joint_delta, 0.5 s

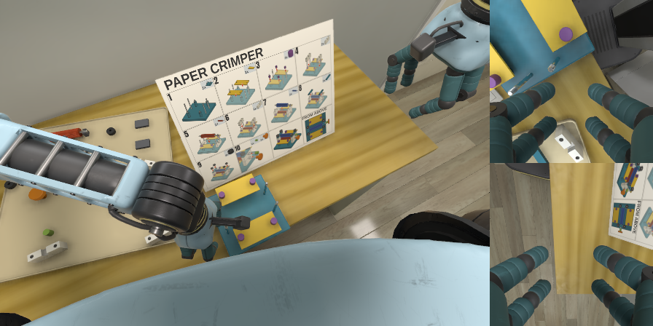R joints 101 91 -76 130 106 -109 28, 323 -342 306, 0 0 -100, 97 24 0, 40, tips 19 -28 131, 19 28 131, -19 28 131, -19 -28 132. L joints 87 26 -107 141 -106 78 -82, 219 40 111, -2 -5 -100, -95 31 0, 29, tips 18 22 131, 19 -22 131, -19 -22 131, -19 22 131. Torso joints 761. Base. Head -13 63. Camera 114 -15 601, 44 -10 -89, -22 -98 0

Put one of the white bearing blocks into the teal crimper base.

R500500500500499500500499i500500500m500500500r500500500 L477693418517405475592499t500500500i500500500m500500500r500500500 B500500500
